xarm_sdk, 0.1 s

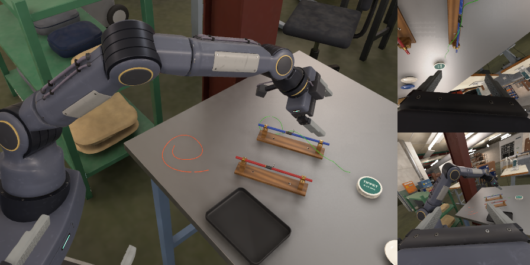R 378 -71 1158, -3 100 -9, 98 1 -20, 110. L 697 482 985, 63 27 -73, 3 93 37, 104. Camera 582 -256 1595, -19 68 -71, 96 27 0
right.set_servo_cartesian([378.3, -71.2, 1158.4, -113.8, -77.5, 25.0])
right.set_gripper_position(850)
left.set_servo_cartesian([697.0, 481.8, 984.6, 153.0, 35.5, 161.9])
left.set_gripper_position(801)

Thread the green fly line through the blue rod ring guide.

right.set_servo_cartesian([378.3, -71.1, 1158.5, -114.0, -77.6, 25.2])
left.set_servo_cartesian([666.4, 493.4, 999.7, 157.7, 36.5, 169.9])
left.set_gripper_position(850)
